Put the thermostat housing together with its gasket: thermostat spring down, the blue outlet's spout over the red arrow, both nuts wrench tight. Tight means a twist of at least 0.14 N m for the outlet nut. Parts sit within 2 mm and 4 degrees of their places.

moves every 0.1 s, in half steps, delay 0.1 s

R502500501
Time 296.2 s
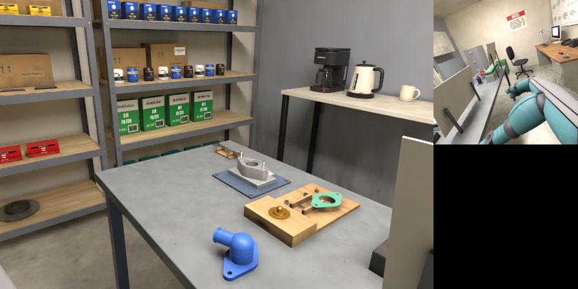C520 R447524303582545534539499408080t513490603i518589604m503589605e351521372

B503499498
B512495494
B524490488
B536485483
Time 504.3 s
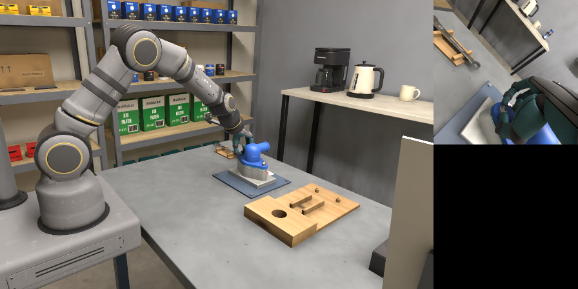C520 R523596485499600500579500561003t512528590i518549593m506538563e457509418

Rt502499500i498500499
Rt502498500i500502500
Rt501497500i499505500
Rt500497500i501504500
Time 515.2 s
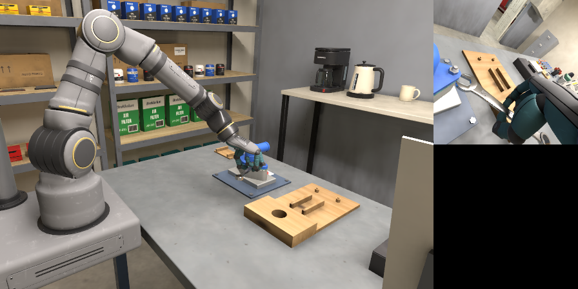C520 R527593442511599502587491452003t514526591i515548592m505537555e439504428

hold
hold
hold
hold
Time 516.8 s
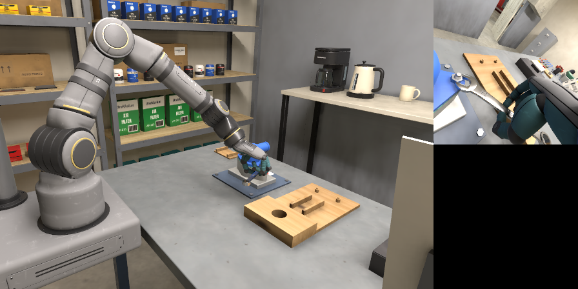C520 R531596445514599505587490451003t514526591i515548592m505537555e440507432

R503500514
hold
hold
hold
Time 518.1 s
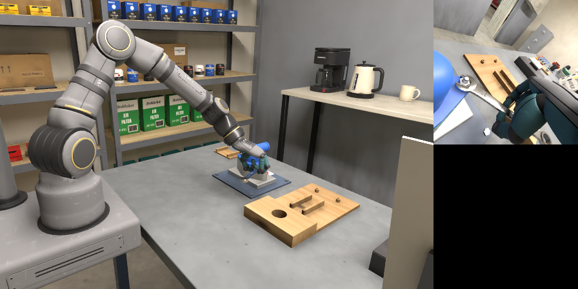C520 R530596448514599504583490445004t515526591i515548592m505538554e440508434

R487500509500524500500
R487500509500524500500
R489500509500522500500
R489498511500522500500
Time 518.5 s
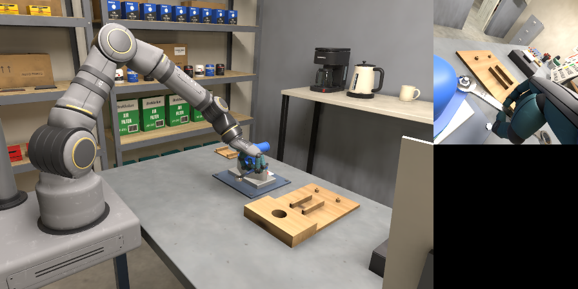C520 R528596449515599502575490435004t515526591i515548592m505538554e440510436

R489500511500522500500
R487500513500524500500
R489500511500520500500
hold
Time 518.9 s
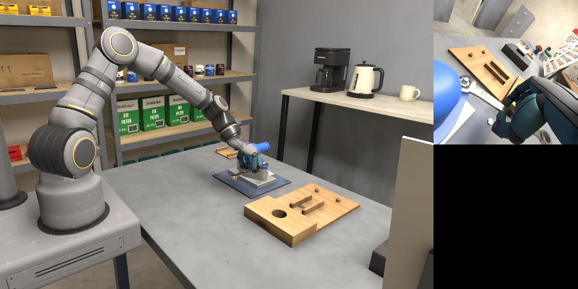C520 R526596450515599501566490426004t515527591i515548592m505538554e440511438

hold
hold
hold
hold
R498500504500504500500
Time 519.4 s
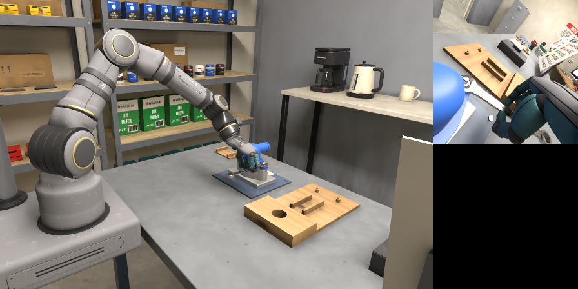C520 R526596451515599500562490422003t515527591i515548592m505538554e440512439

R493500508500512500500
R491500509500518500500
R491498513500522502500
R491498513500524502500
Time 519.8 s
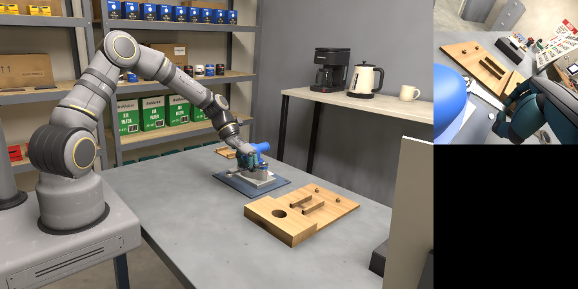C520 R525596452515599499556490418003t515527591i515549592m505538554e441514440

R489498515500526500500
R491500513500522500500t500503499
hold
hold
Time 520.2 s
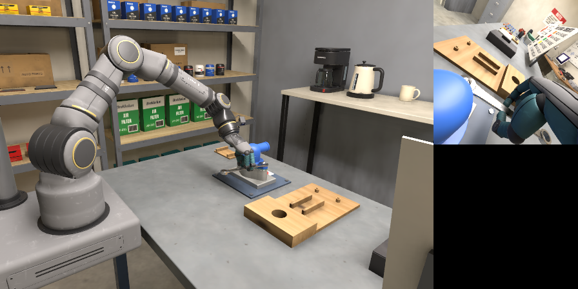C520 R523596454514599497545490411003t515527591i515549592m505538554e442516443

hold
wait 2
R500500500500494500500
R502500498500488500500
R504498496500484500500
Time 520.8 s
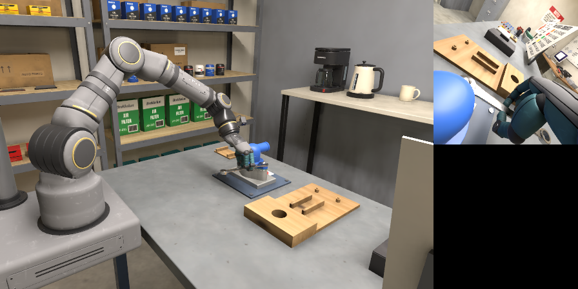C520 R523596454514599497546490411003t515527591i515549592m505538554e442516442

R504498494500484500500
R504498494500488500500
Ri501495497m500500501
hold
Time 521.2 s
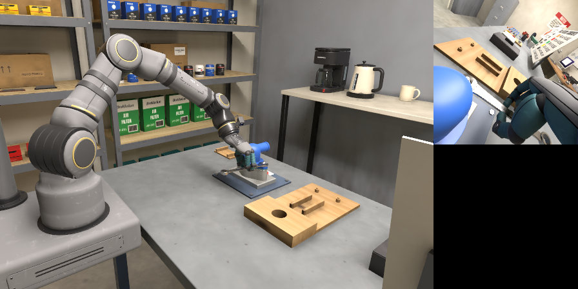C520 R524596453514599498552491415004t515526591i515548592m505538554e441515441

hold
hold
R496498494
R493498489
R489498483
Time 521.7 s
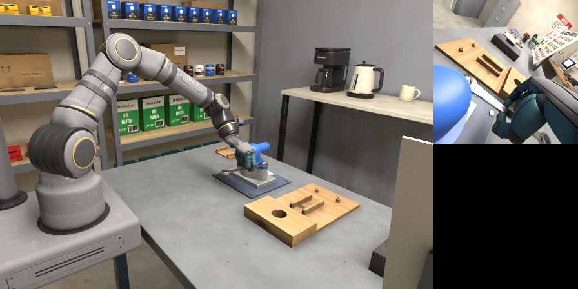C520 R524596453515599498553490416004t515526591i515548592m505537554e440514441

R485496481
R475492480
R463486481500502500500
R444482496502506500500
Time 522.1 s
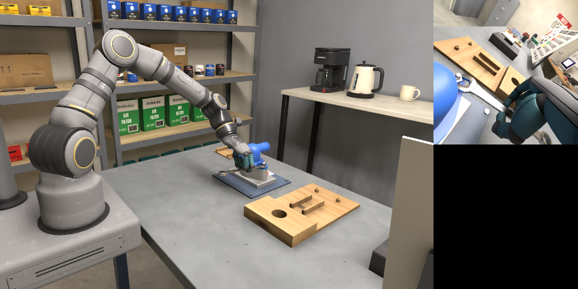C520 R521595450515599498553490416004t515526591i515548591m505537554e438511439

R429480515502512500500
R421486540502516500500
R423492560502520500500
R436498573502520502500
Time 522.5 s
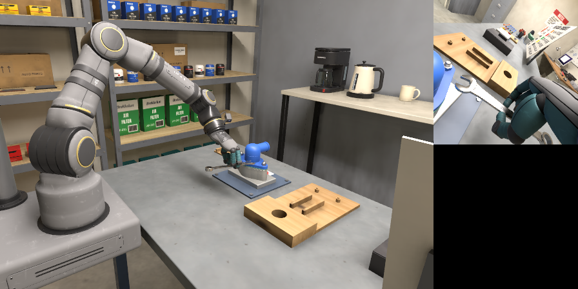C520 R510592453515599498548491413004t515526591i515548591m505537554e432509437

R452502577502518502500
R468508574502516502500
R481510567502512500500
R491512560502510500500
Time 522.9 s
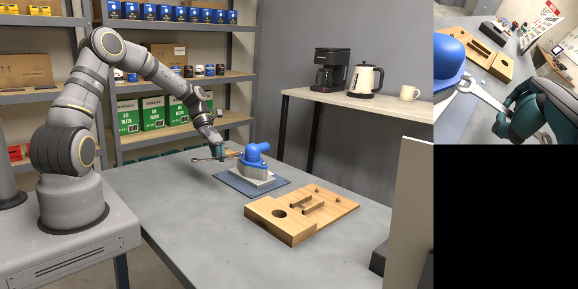C520 R503593464514599498540492409004t515526591i515548591m505537554e431512441

R496510548502508500500
R500508532
hold
hold
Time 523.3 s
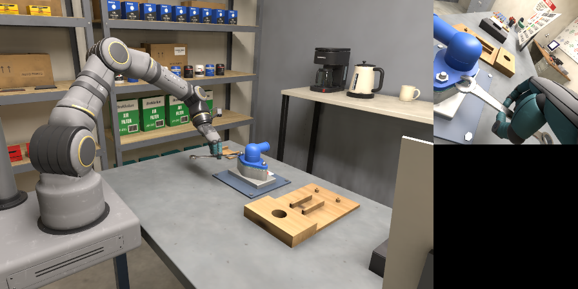C520 R501595473514599498535493406004t515526591i515548591m505537554e433518447

hold
Ri500497498
hold
R502498498502500500500
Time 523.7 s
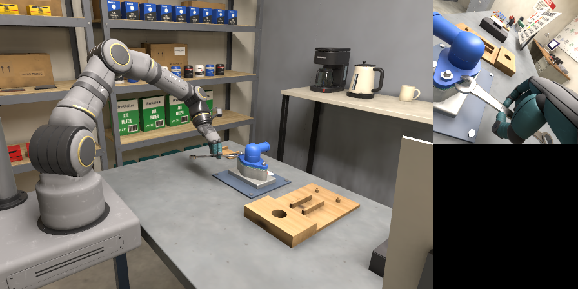C520 R501595473514599498535493406004t515526591i515548591m505537554e433518447

R502498500504502500500
R502500502508504499500
R500502504510504499500
R502502504510504499500
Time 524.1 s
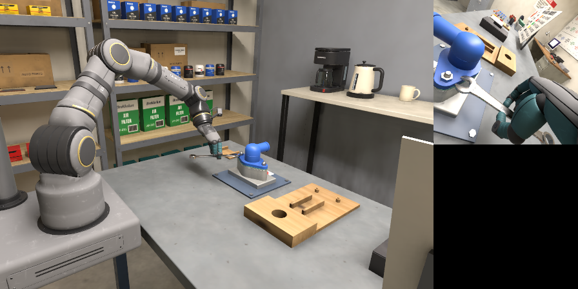C520 R501595473515599500533495406004t515526591i515548591m505537554e433517446

R502502504508502499500
R506502504506502498500
R506502504
R510500505
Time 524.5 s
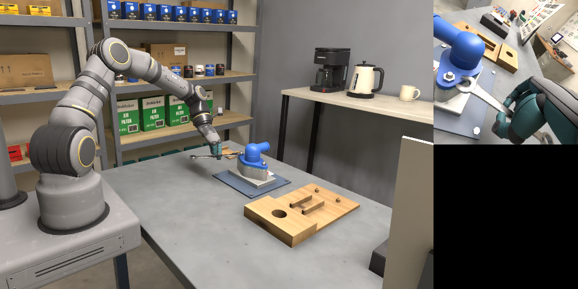C520 R502595474516599504532499405004t515526591i515548591m505537554e433517446

R512500507
R512500507
R512500507
R512500507
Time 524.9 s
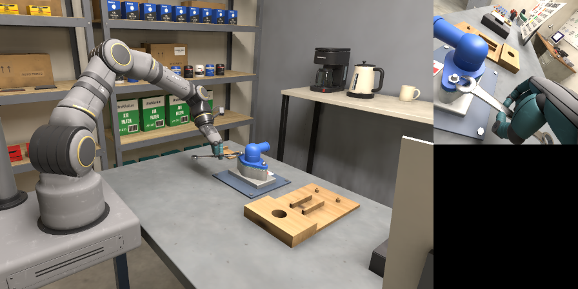C520 R503596476516599505532500405004t515526591i515548591m505537554e434518447

R512498507
R512498507
R512498507
R512500505
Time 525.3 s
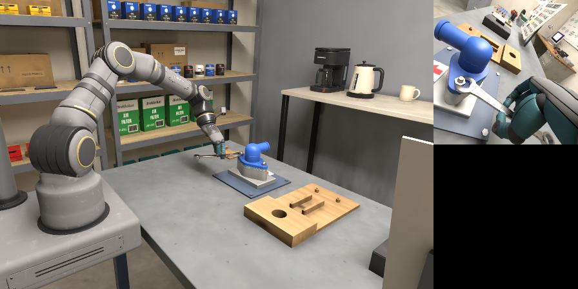C520 R505596477516599505532499405004t515526591i515548591m505537555e435520448

hold
hold
hold
Rt501505497i501496499
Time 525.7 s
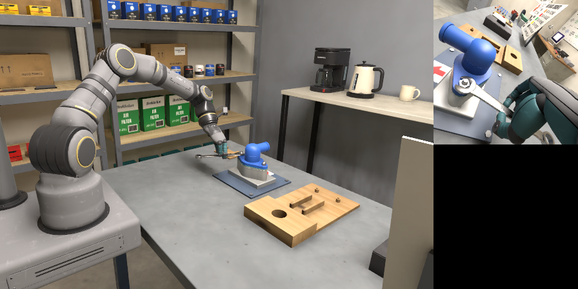C520 R506596477516599505532499405004t515526591i515548591m505537555e436520448

R500498504500508500500
R497498508500514500500m500500499
R497498512500520500500
R497500514500522500500
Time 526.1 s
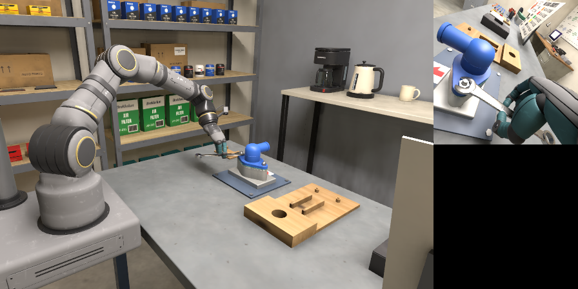C520 R506596478516599504528499404003t515527590i516549592m505538554e436521449

R497500514500524500500
R497500514500524500500
R497500514502524500500
R497500516502524500500
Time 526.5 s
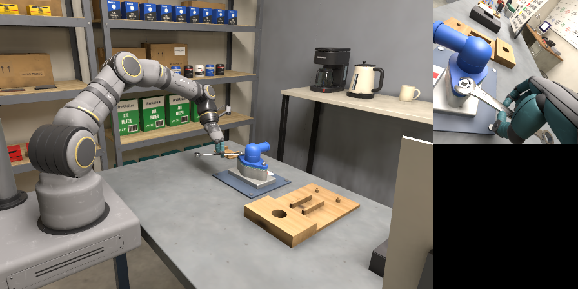C520 R505596481517599502513499401003t515527590i516549593m505537554e439527451

R499500516502524500500
R499500516500524500500
R499500514500522500500
R499498514500522502500
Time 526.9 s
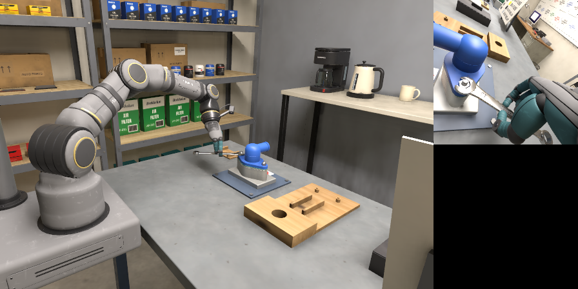C520 R505596483517599500500500400003t515528589i516549593m505537554e443532453

R501498516500522502500t500502500i501494497
R501500516500524502500
R501500516500524500500
R501500514500522500500
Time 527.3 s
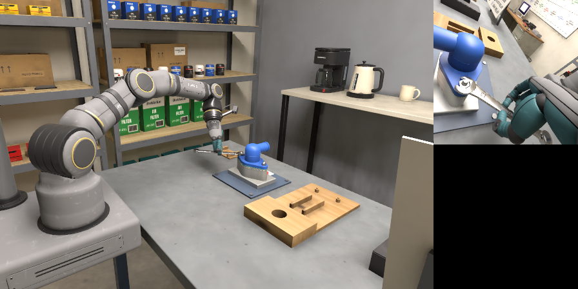C520 R504596485516599498489500401003t515528590i516549593m505537554e446536454

R501500510500516500500
hold
hold
hold
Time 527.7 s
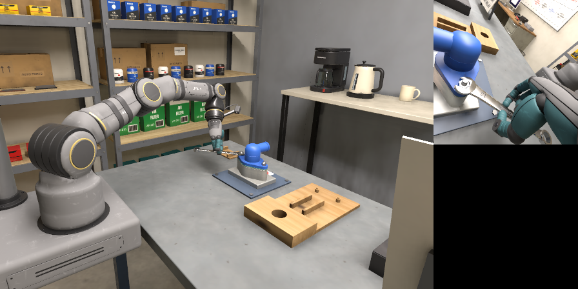C520 R504596486516599496480500402003t515528590i516549593m505537554e450543454

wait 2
R502500504500504500500
R502500506500508500500
R501500508500510500500
R502500506500510500500i500493496
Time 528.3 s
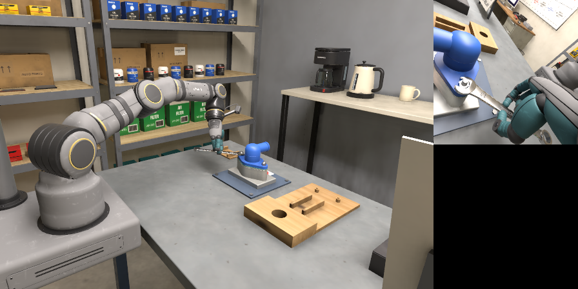C520 R504596487516599496478500403003t515528590i516549593m505537554e452546454

R502500504500508500500
hold
hold
hold
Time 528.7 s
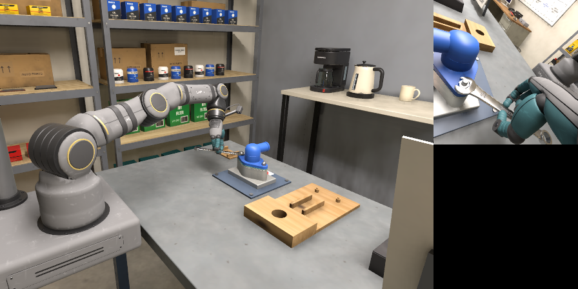C520 R505596488516599495473500404003t515528590i515549593m505537554e455550453

hold
R500500498500494500500
R500500494500490500500e484458503
R501498492500486500500
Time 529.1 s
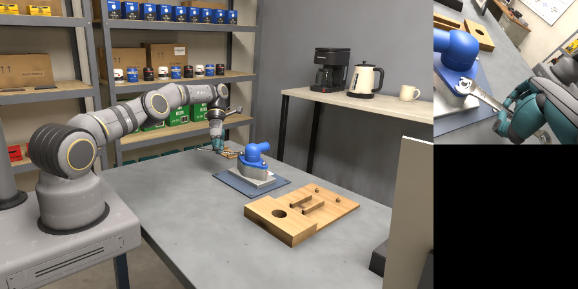C520 R505596488516599495474500404003t515528590i515549593m505537554e455550453

R501498490500486500500
R501498492500488500500
hold
hold
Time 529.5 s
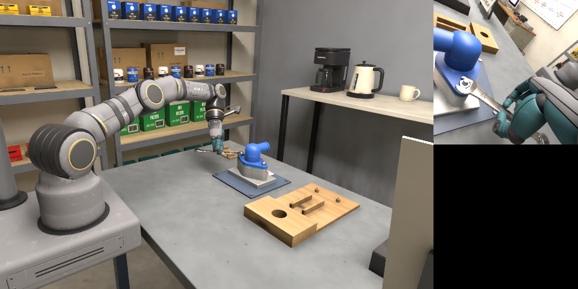C520 R505596487517599497481500402003t515527590i515548592m505537554e451542453

R500498498
hold
Rt500502499i501496497m500500501
hold
hold
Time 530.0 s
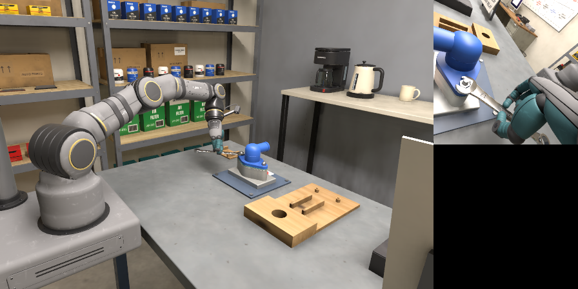C520 R504596486517599497482500402003t515527590i515548592m505537554e451541453

R494498498
R486498497
R476496496
R470494498
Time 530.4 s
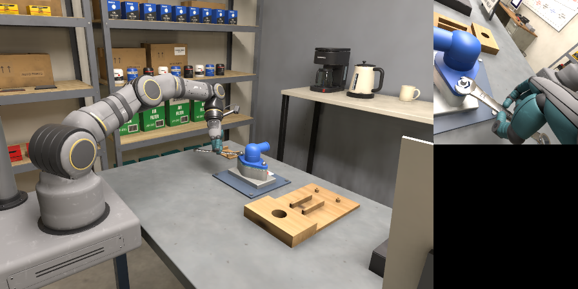C520 R503596486517599497482500402003t515526590i515548592m505537554e449539453

R472490502500492502500
R477488506500482502500
R489486515500468500500
R500486524500460500500
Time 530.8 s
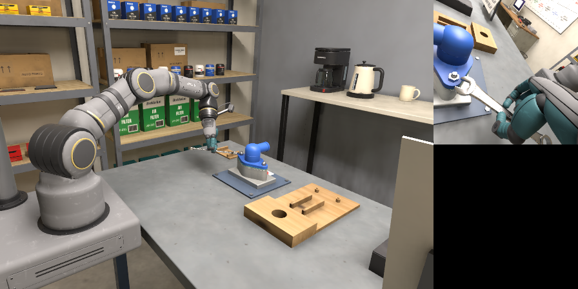C520 R499594487516599498487500401003t515526591i516547590m505537554e446535453

R508486529500452500500
R510488533500450500500
R510488533502448500500
R510490533502448500500
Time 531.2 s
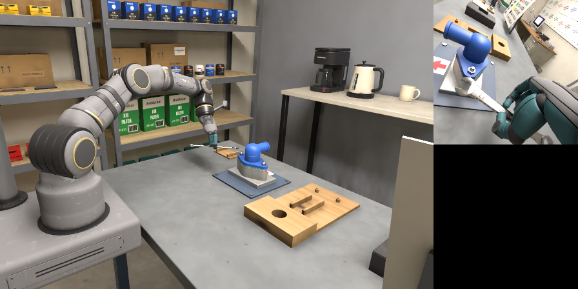C520 R500593492516599502513500401003t515526591i516547590m505537554e443533453

R512492531502446500500
R512496529502448500500
R512498527500448500500
R510500527502448500500
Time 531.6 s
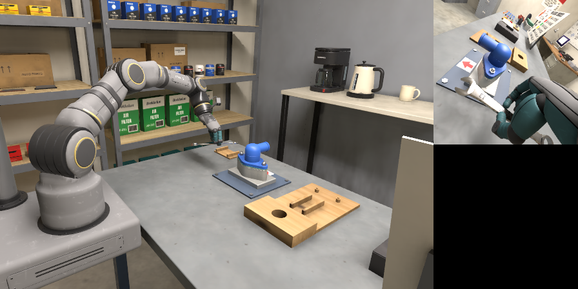C520 R502592498514599508544501410003t515526591i516547590m505537554e439529452

R510502529502448500500t500504499i500498500
R510502529502448500500
R510502529502448500500
R510500527502446500500
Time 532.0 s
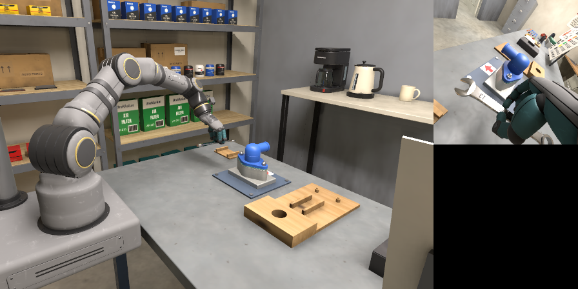C520 R503592503511599512568501426003t515526591i515547591m505537554e437525451

R512500527500446500500
R510500527500448500500
R510500529500448500500t501504498i501497499
R510500529502448500500
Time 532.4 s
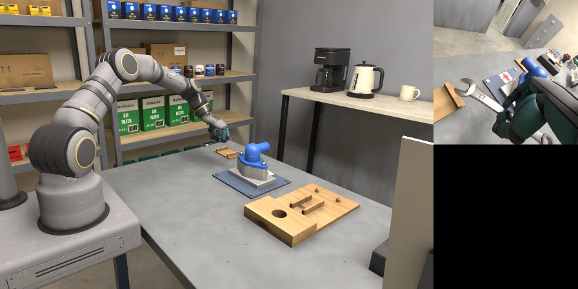C520 R505593507507599514586501449003t515526591i516547591m505537554e437522449

R510500529502448500500
R512502527502448500500
R512502527502448500500
R512502527502448500500
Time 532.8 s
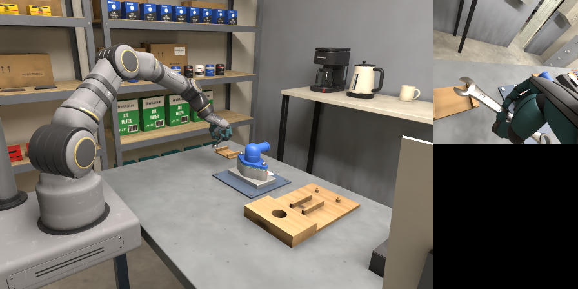C520 R506593512502599516597502476003t515526591i516547592m505537554e438520447

R512500529502448500500
R510500529500448502500
R512500529500448502500
R512502531500448502500
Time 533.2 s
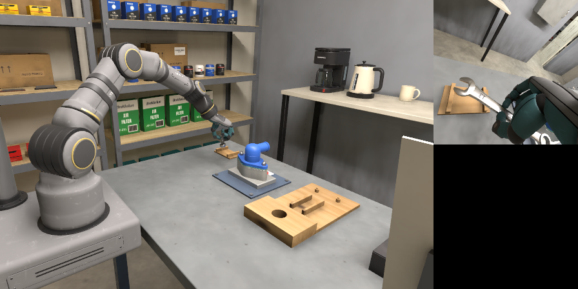C520 R508594517497599516600502505003t515526591i516547592m505537554e442519445

R513510535502448500500
R515518541502448502500
R516528547502448502500
R518532552500448502500
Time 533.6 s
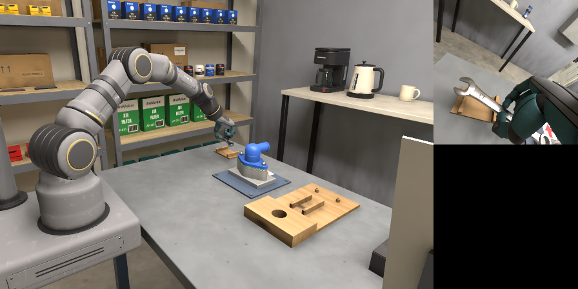C520 R509596523492599514594503533003t515526591i516547592m505537554e449522443

R518538552502452502500
R517538545502458500500
R514540531502470500500
R509538517
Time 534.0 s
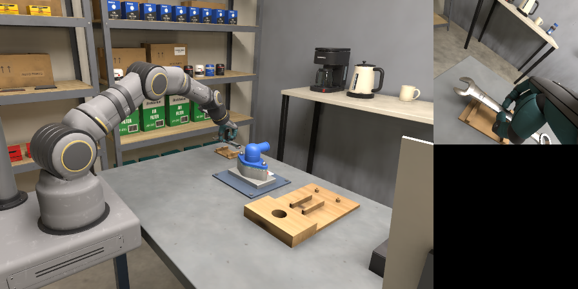C520 R512602531488599512584503555003t515526591i516547592m505537554e458532445

R504530506
hold
hold
Rt501505498i500497499
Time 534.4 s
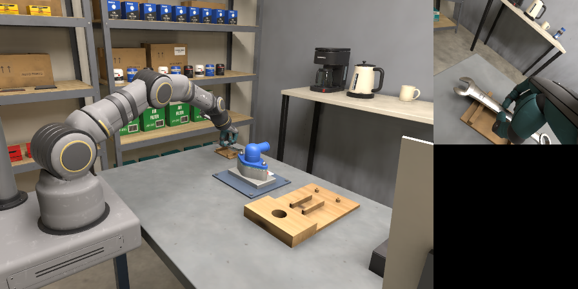C520 R512606532488599512582503557003t515526591i516547592m505537554e459535445

hold
hold
R502504498504500504500t501505497
R502510496506502506500
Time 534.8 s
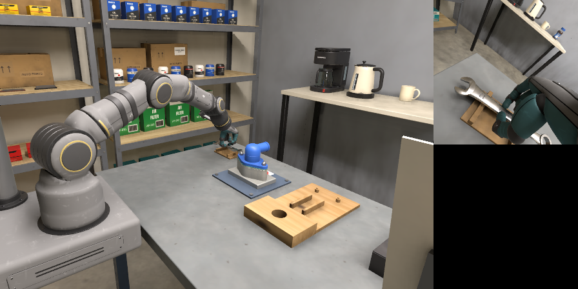C520 R512606532488598512582503557003t515527591i516547592m505537554e459535445

R504516496
R502516498t500503498i500498499
Rt500501500i500499500
Rt500499500i500501500
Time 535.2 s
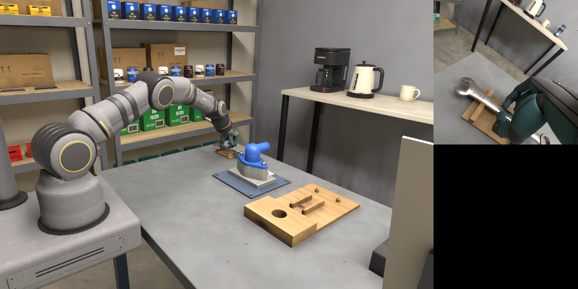C520 R513609532485598514582504557003t515527591i515547592m505537554e460536445

hold
Rt500498500i500502500
Rt500497500i500503500
Rt500494500i499508500m500500502
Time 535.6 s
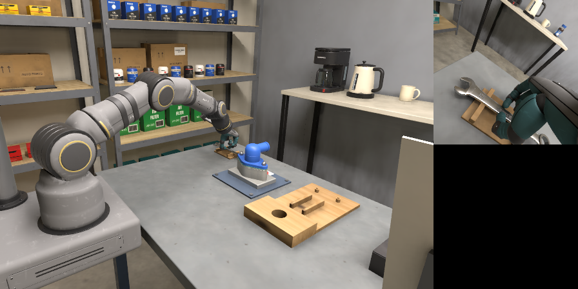C520 R513609532485598514582504557006t515525591i515549592m505537554e460536445

Rt499493499i499509499m500499504
Rt499497499m500499506
Rt499499500m500500505
Rm500500504
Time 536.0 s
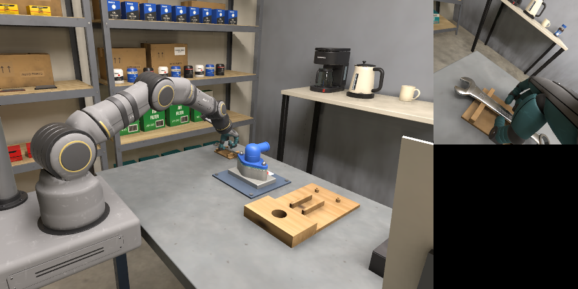C520 R513609532485598514582504557015t514520590i515558591m505536560e460536445

hold
hold
R500486498502500500500
R500468498
R496442496504502500500
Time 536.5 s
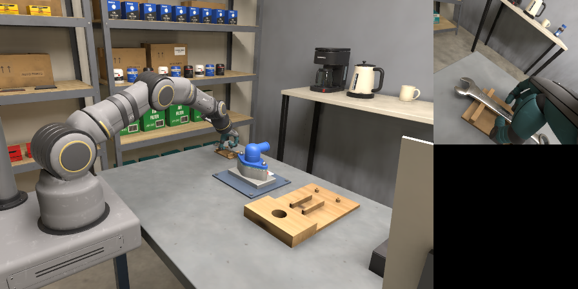C520 R513608532485598515582504557015t514520591i515558591m505536562e460536445

R490422493506504502500t500499500i499502500
R477418484514512507500
R462424475521520512500t500498500i500503500
R450434468527526514500i500502500
